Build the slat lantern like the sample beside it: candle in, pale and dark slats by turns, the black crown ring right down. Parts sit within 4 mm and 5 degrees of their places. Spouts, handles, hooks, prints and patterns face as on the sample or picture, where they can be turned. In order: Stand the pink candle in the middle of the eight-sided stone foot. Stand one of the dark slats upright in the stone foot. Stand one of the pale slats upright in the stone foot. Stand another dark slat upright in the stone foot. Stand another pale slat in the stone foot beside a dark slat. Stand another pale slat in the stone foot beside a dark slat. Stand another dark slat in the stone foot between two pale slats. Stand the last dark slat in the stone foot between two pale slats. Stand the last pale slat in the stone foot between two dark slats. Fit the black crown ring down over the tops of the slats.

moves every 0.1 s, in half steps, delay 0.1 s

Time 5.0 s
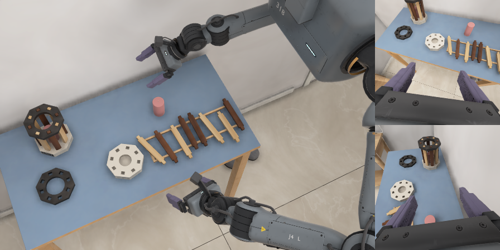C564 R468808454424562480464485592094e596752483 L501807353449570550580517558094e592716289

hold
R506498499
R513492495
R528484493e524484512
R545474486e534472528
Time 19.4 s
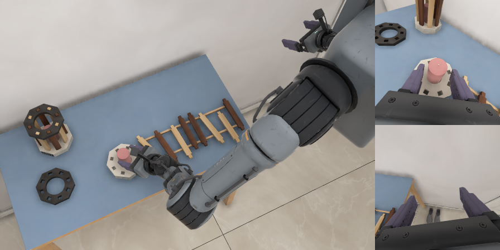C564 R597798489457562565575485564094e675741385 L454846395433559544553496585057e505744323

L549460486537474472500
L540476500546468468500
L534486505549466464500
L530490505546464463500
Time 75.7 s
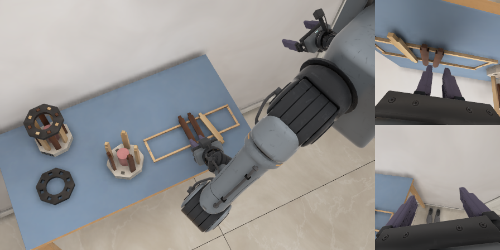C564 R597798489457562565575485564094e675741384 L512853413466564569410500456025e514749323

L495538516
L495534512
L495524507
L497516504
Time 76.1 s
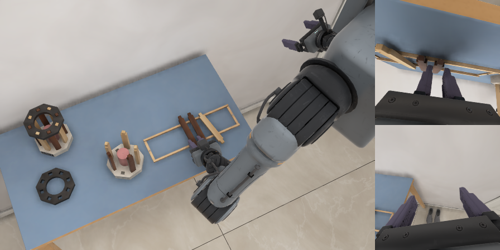C564 R597798489457562565575485564094e675741384 L511861416465562570410500456025e520754329

hold
hold
hold
L500500500500500500475
hold
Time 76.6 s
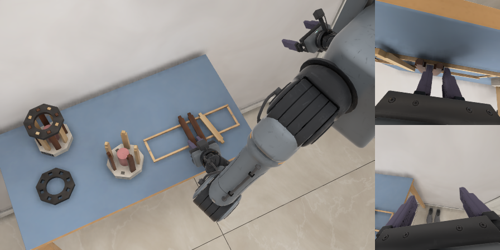C564 R597798489457562565575485564094e675741384 L511863416466562570410500456025e521755331

hold
hold
hold
hold
L500494500
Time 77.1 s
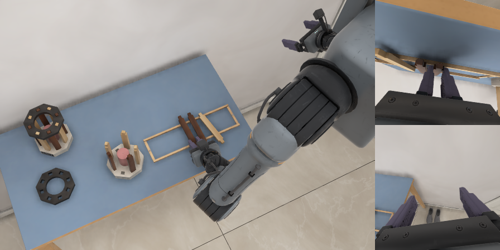C564 R597798489457562565575485564094e675741384 L511863416465562570410500456020e521755331

L500482500
L496462500497502504500
L492438502495504507500e455468473
L479428504487512518500e444460477
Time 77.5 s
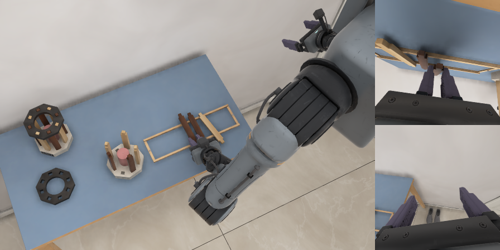C564 R597798489457562565575485564094e675741385 L511857416465563570410498457020e518753328

L462430506474522533500e442458487
L450440507464526543500
L447450507456526547500
L448456504452526547500
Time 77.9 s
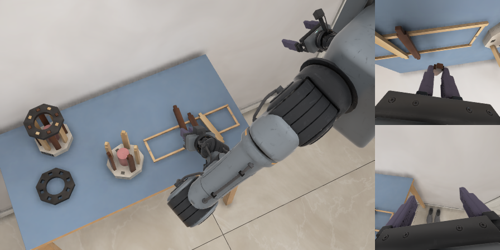C564 R597798489457562565575485564094e675741385 L502842417458567561409466475020e506744325

L450460503450522543500
L449464501445518537500e468482534
L452466502440516533500
L455470500437514525500
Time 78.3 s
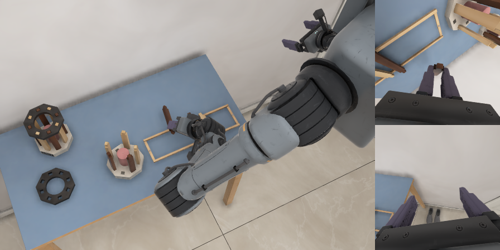C564 R597798489457562565575485564094e675741385 L491833418445573540423437510020e498739329

L459474498434510520500
L462474499432510512500
L464474500434512502500
L468478494436514492500
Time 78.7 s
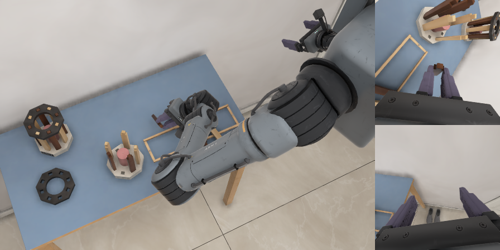C564 R597798489457562565575485564094e675741384 L482827418438578507434443549020e496740336

L469482491435514486500
L465486489436512481500
L454494481443512480500
L446506469453510483500
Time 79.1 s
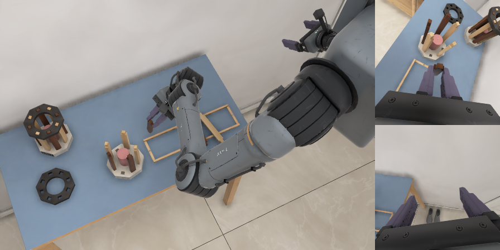C564 R597798489457562565575485564094e675741384 L474824415447581474436482574020e509751343

L443518462473506491500
L451524465489502496500
L466518472
L481510485
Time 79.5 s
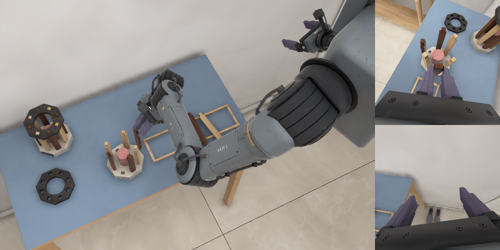C564 R597798489457562565575485564094e675741385 L463828408451578461438500579020e510751349

L493504495
hold
hold
L498508501
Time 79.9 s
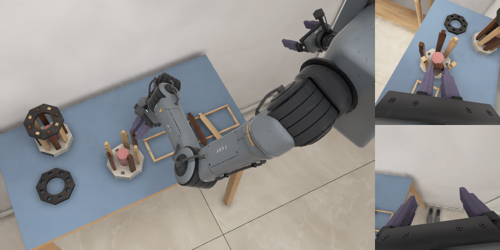C564 R597798489457562565575485564094e675741385 L461828406451578462438500579020e509751348

L497514499
L497518499
L497518499
L500518500
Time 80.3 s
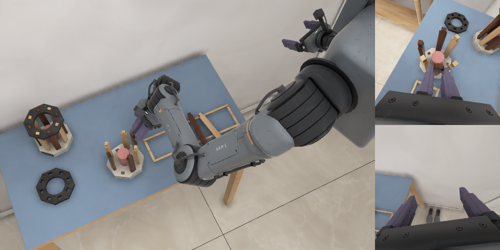C564 R597798489457562565575485564094e675741385 L461832406451578461438500579020e508750349

L500518500
L500516500
L500512500
L500506500
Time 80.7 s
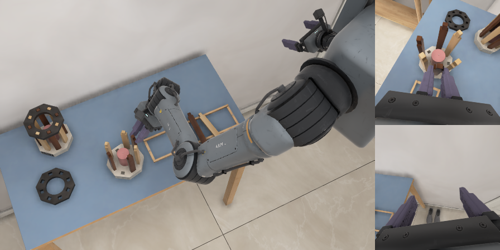C564 R597798489457562565575485564094e675741385 L461835406451578461438500579020e508750351

hold
hold
L500504500500500500510
L500504500500500500509
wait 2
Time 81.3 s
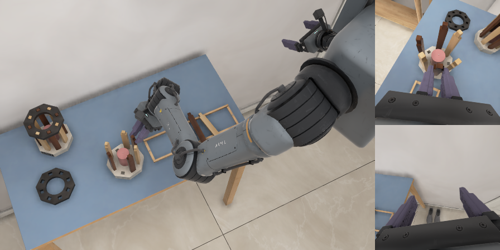C564 R597798489457562565575485564094e675741385 L461836406451578461438500578020e508750352

hold
hold
L504494503
L510484506
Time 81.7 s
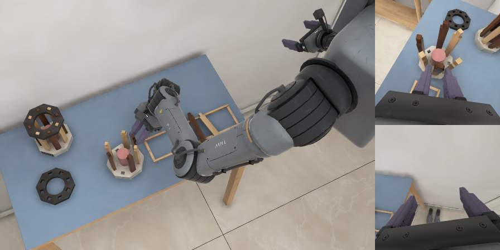C564 R597798489457562565575485564094e675741385 L461836406451578461438500579029e508750352

L519470515
L530454523502500499500
L543448536511500504500
L557452550528498511500
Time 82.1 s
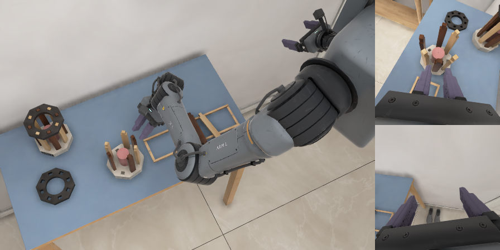C564 R597798489457562565575485564094e675741385 L465829409451578462438499579029e510751350

L559468555544496516500
L555490555556494521500
L553506552564494519500
L554512544566492511500
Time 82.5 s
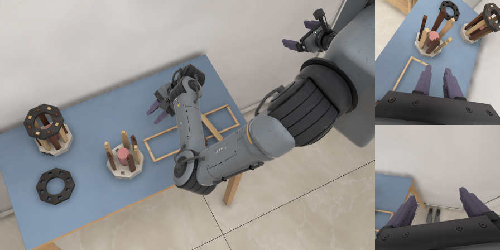C564 R597798489457563565575485564094e675741385 L477822421442580485438469572029e507749344

L556516535566490502500e454462498
L555518528568490492500e471474497
L557518520566488484500
L556520512565486478500
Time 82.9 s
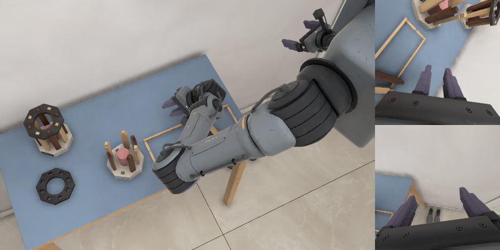C564 R597798489457562565575485564094e675741385 L490826429439577521435437542029e496741343

L561524505562484471500
L561528492558482464500
L560530481554478461500e527518457
L558534468550476457500
